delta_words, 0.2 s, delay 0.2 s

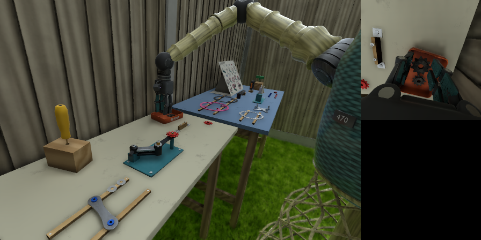R -68 304 881, 0 100 0, -76 0 65, 45. Camera 369, 2 38 93, 100 -6 0

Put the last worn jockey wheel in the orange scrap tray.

R left 2 down 5 away 23 tipaway 0 close 6
